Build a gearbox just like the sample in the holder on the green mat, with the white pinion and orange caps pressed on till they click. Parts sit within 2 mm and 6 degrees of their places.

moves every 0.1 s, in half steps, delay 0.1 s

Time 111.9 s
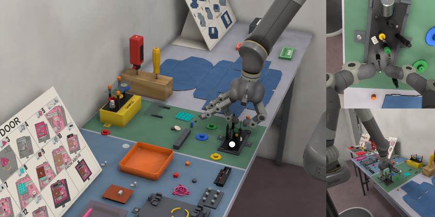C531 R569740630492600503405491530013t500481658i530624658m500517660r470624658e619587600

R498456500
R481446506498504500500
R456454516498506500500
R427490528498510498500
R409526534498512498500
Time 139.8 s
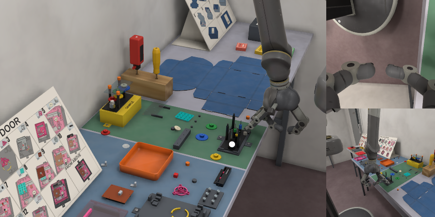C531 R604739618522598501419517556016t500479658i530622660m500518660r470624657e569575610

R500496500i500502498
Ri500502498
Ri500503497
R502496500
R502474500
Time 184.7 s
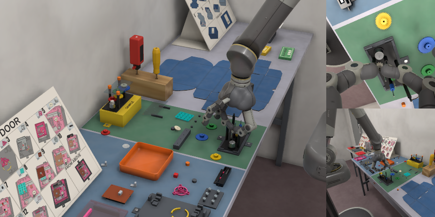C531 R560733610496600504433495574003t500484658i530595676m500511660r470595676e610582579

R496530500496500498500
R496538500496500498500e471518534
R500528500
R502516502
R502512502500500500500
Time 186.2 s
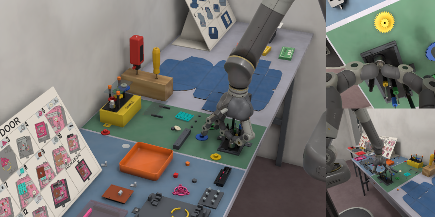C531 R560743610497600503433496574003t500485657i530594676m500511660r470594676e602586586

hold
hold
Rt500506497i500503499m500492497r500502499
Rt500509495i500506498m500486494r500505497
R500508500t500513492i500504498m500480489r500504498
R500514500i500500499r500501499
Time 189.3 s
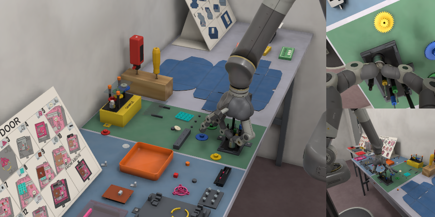C531 R559743610497600504433495574003t500484658i530603672m500511659r470603672e602586585

hold
R502502500
hold
hold
Rm500496499
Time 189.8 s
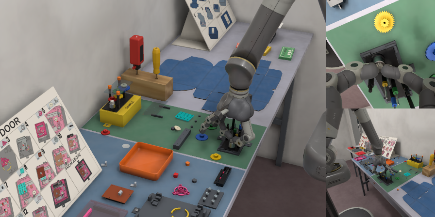C531 R560743610497600504433495574003t500484658i530603672m500511659r470603672e602586586

Rt500502499m500498500
Rt500499500m500501500
Rt500498500m500502500
Rt500496500m500503500
Rm500503500
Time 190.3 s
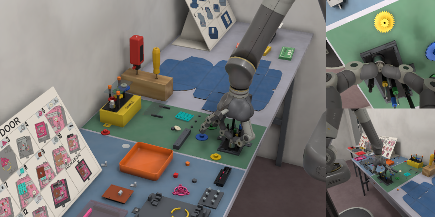C531 R560743610497600504433495574005t500483658i530603672m500512659r470603672e602586586

hold
hold
Ri500504498m500501500r500504498
R500498498498500500500t500500499i500512492m500501500r500512492
R500496496496500498500t500501500i500515490r500515490
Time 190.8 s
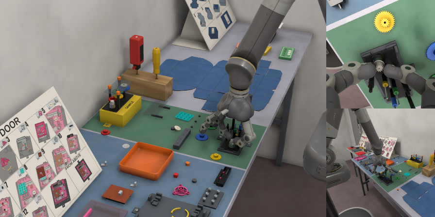C531 R560743610497600504433495574011t500480658i530604672m500515660r470603672e602586586

Ri500514490r500515489
Ri500510492r500510492
Ri500507494r500507494
R500500500i500505496
Rr500503498
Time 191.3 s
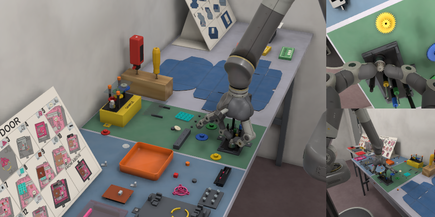C531 R560743609498600502433497574011t500481658i530621659m500516660r470621659e602586586

hold
Rt500505500m500496501
hold
Rm500495500
Rt500505500m500494500
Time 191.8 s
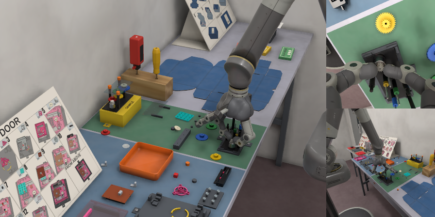C531 R560743609498600502433497574006t500484658i530625657m500514660r470625657e602586586

Rt500500499i500499501m500497498
Rt500502498i500494505m500495497r500495504
Ri500493506m500495496r500493506
Rt500504498i500493506m500495498r500493506
Ri500492506r500492506
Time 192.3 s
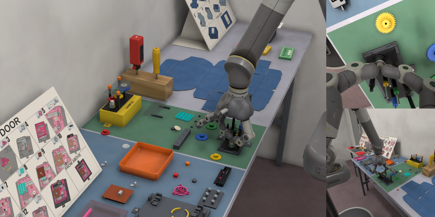C531 R560743609498600502433497574003t500485658i530620660m500511660r470621660e602586586

Rt500504498i500492506m500494498r500492506
Ri500492506r500492506
R500500500i500492505r500492505
R500496500i500492505r500492505
R500496500m500494497r500493504
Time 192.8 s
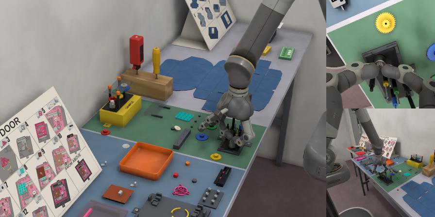C531 R560743609498600502433497574003t500485658i530610669m500511660r470610669e602586586

Ri500493504r500493504
R500498500
Rr500495503
Ri500497501r500496502
R500496500
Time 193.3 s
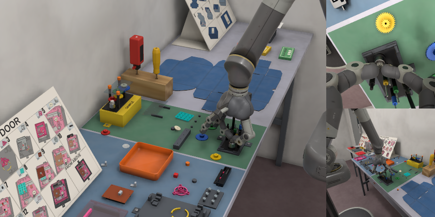C531 R560742609498600502433497574003t500485658i530600674m500511660r470600674e603586586

R500488500i500497501
R500474500i500496501r500498500
R500462500
R500458500i500498501r500498501
R500462502
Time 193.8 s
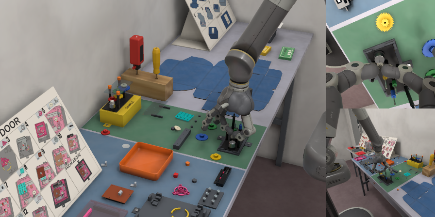C531 R560737609498600502433497574003t500485658i530595676m500511660r470596676e607584583

R500472502
R500486500
hold
hold
R498526500
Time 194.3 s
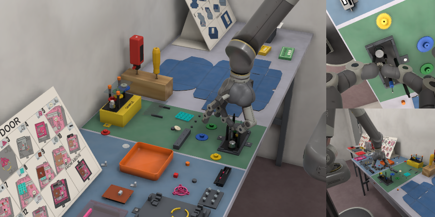C531 R560730609498600502433497574003t500485658i530595676m500511660r470595676e612581579

R496548498498500498500
R498548500
R500534502
R504520500
R502514500
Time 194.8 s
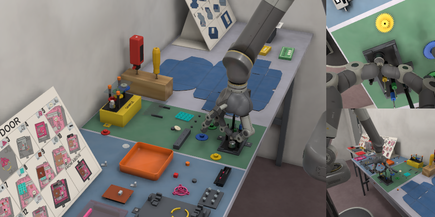C531 R559740609499600501433499574003t500485658i530595676m500511660r470595677e604585585

hold
hold
hold
R500506500
R500510500
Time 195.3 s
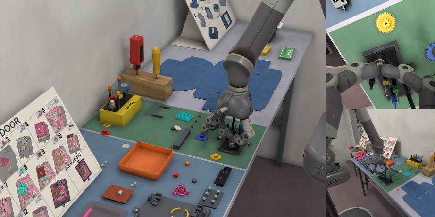C531 R560742609499600501433498574003t500485658i530595676m500511660r470595677e603586586

R500508500
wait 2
Rt500502499m500497499
Rt500500501m500499500
Rt500498500m500501500
Rt500497500m500503500
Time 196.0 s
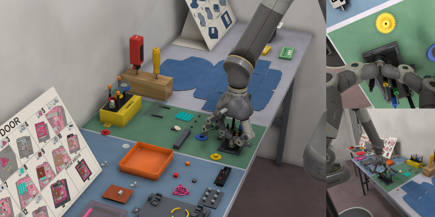C531 R560743609499600501433498574003t500485658i530595676m500511660r470595677e602587587

Rt500496500m500504500
Rm500504500
Ri500504498m500503500r500504498
Ri500516491r500516491
Ri500520489r500518489
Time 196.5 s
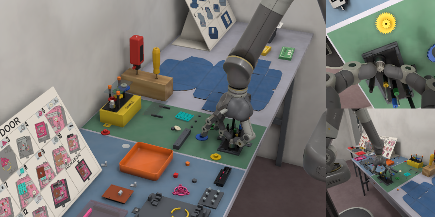C531 R560743609499600501433498574011t500481658i530596675m500516660r470597676e601587587

Ri500520488r500518489
Ri500515489r500515489
Ri500510492r500512491
hold
R500494500r500504496
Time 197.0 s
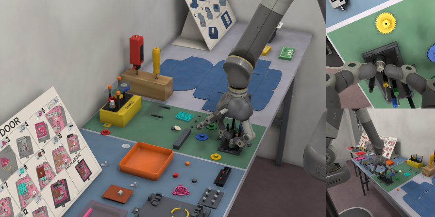C531 R560743609499600501433498574012t500481658i530620661m500516660r470622659e601587587

R500486502498500498500i500503497
R500486500496500498500r500501499
R500494500r500505496
Ri500503497r500505496
hold
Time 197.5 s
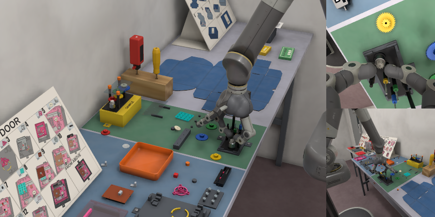C531 R560741610500600500433500574012t500481658i530621660m500516660r470623658e603586586

hold
Rt500505500i500503497m500495500
hold
Rt500505500m500495500
Rt500504500m500495500
Rt500504500m500495500
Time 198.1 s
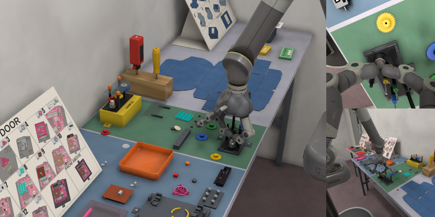C531 R560741609500600500433500574003t500485658i530621661m500512660r470623658e603586587

Rt500504500
Rt500504500m500497500
Rt500503498i500503497m500495497r500500499
Rt500502498i500499500m500496498r500497503
Ri500498501r500496503
Ri500499501m500496498r500497502
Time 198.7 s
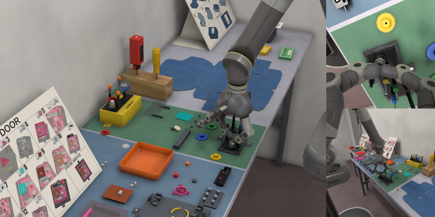C531 R560741609500600500433500574000t500489658i530619662m500508660r470621661e603586587

R500502500i500501499r500498502
R500506500r500494504
R500510500i500501499r500494504
R500510500t500501499i500498501r500496503
R500510500t500503498i500497502m500493497r500498501
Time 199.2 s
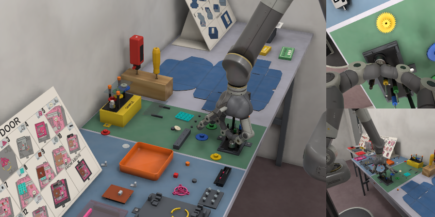C531 R560742609500600500433500574000t500489657i530617664m500508660r470614666e602587587

R500514500t500508496i500496503m500487493r500497502
R500516500t500510495i500493505m500483491r500494504
R502518500t500510496i500492505m500483491r500492505
R502522500r500492505
R502526500t500511496i500494504m500482491r500493504
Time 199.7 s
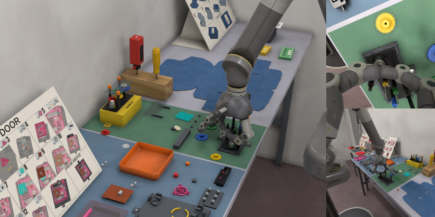C531 R559743610499600500433500574000t500489655i530609669m500507658r470608669e601587588

R502526500i500493504m500481491r500494503
Rt500511496i500493504m500481490r500494503
Ri500496502r500495503
Ri500496502r500495502
hold
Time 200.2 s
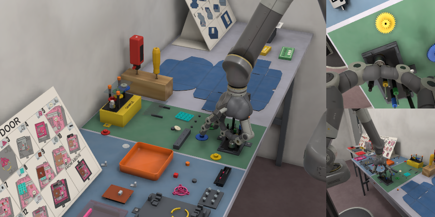C531 R559743610499600500433500574000t500489655i530600674m500507657r470598675e601587588

Ri500497501m500482492
Ri500497501
Rt500499504i500527482m500500504r500530481
Rt500500504
hold
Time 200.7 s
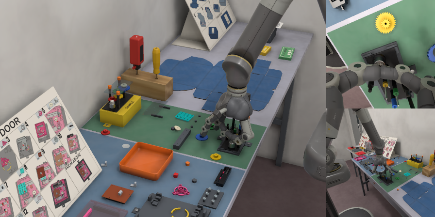C531 R559743610499600500433500574000t500490654i530601674m500506656r470600674e601587588

R502524498t500500504
R502526498
R502528498
R502530498t500497503m500500502
R502532498t500502501i500497503m500493499r500496503
Rt500506499i500493506m500487495r500492506
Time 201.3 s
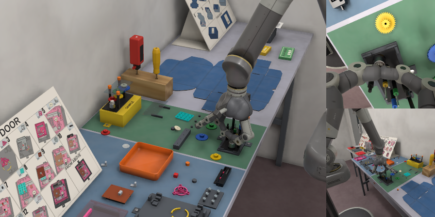C531 R559743610499600500433500574000t500490653i530624658m500507655r470624657e601587588

R502530498t500507500i500490508m500486496r500492507
Rm500486496r500492506
Ri500492506r500492506
Ri500492505r500492506
Ri500492505r500497502
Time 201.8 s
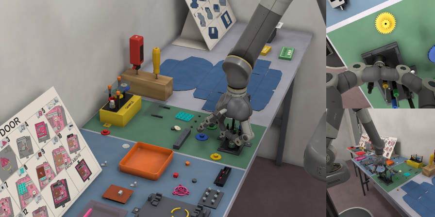C531 R559744610499600500433500574000t500489651i530614666m500507653r470612668e600588588

R502528500i500493504
R502522500i500492504
R502514498i500492504r500499501
R502506498i500493504r500497502
R502500498t500507499i500493503
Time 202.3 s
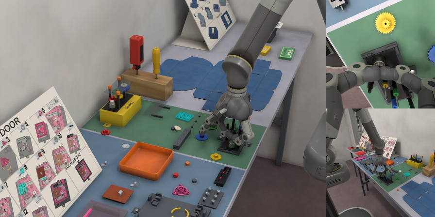C531 R559744610500600500433500574000t500489652i530601673m500506654r470608670e601587588

R502494498m500486494r500499500
R502490498t500508497m500485492
R500492500t500510496m500484491r500499500
Rr500496502
Rt500510495r500494503
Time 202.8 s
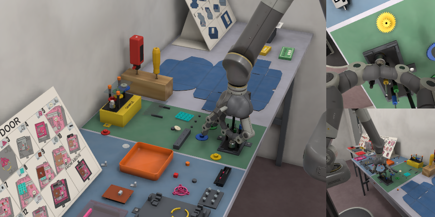C531 R560741609500600500433500574000t500489655i530594676m500506657r470605671e603586587

R500500500t500510495m500483490r500494503
Rr500495502
Rr500496502
R500500500t500510494r500496501
Rt500506496i500506498m500489492r500503498
Rt500498499i500516492m500500498r500516491
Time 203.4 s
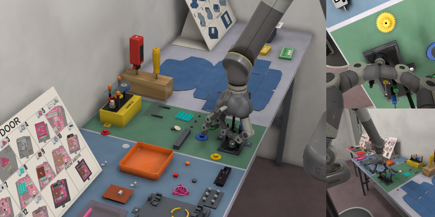C531 R560741610500600500433500574000t500489656i530594676m500506658r470596676e603586587

Rt500491501i500525485m500511501r500521487
Rt500490502i500521486m500513502r500517489
Ri500514490r500514489
Ri500508493m500505501r500509493
Rt500499501
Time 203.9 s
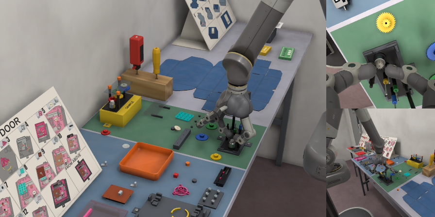C531 R560741610500600500433500574015t500480658i530622660m500518660r470619661e603586587

Ri500503497m500499500r500504497
R500504500t500501500i500504496
R500506500502500500500
R500508500
R502508498502500502500
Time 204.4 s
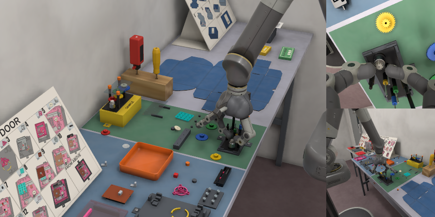C531 R560742609500600500433499574014t500480658i530622660m500518660r470625657e602587587

Rt500501500m500499500
hold
R500500500
hold
Rt500502500i500503497m500498500
Rt500505500m500496500
Rm500496500
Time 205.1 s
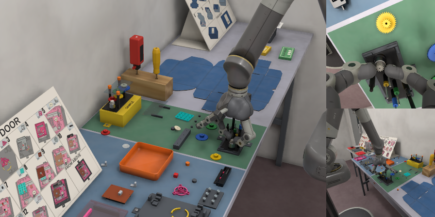C531 R560743609499600501433498574012t500481658i530622660m500517660r470625657e602587587

Rt500504500m500496500
Rt500504500m500496500
Rt500499500m500499500
Rt500500499i500503497m500498499r500498502
Rt500501498i500499500m500496497r500493506
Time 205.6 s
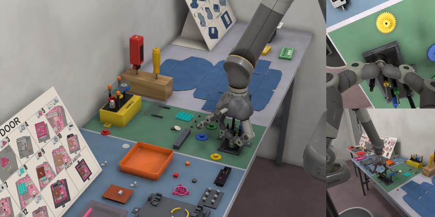C531 R560743609499600501433498574004t500485658i530621660m500513660r470625657e602587587

Rt500502498i500496503
Rt500503499i500496503r500492506
Rt500503499i500498502m500496499r500492506
Ri500498501r500492506
Ri500498501m500495498r500492505
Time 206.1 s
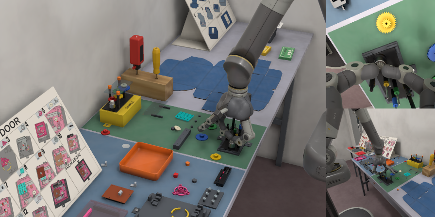C531 R560743609499600501433498574003t500485657i530612667m500512659r470616664e602587587

Ri500497502r500492505
R500498500t500503498i500493505r500492505
R500494500i500492505r500492505
Ri500496503r500492505
R500498500i500500499r500493504
